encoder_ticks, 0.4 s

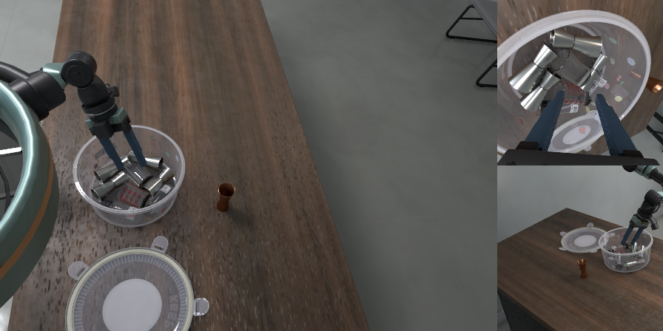R joints -53 64 74 101 91 90 -74, 480 -83 950, -2 -49 -87, 50 -76 41, 50. Torso joints 577. Camera 151 -498 1706, 55 21 -81, 56 -81 17
1447,2781,2889,3194,3079,3074,1207,50,577

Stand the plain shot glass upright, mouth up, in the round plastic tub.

1483,2787,2882,3123,3072,3086,814,50,578
